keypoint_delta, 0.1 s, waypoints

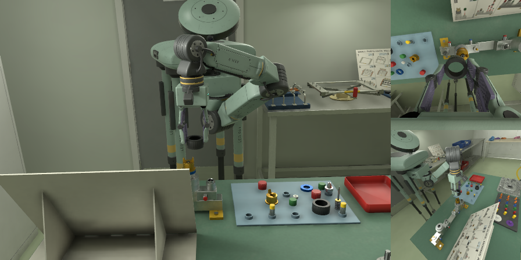R -17 336 940, 0 100 1, -99 0 14, 47. Base. Camera 1425, -2 32 95, 100 5 0

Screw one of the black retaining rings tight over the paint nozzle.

R478514493496500503504500493 B500500500
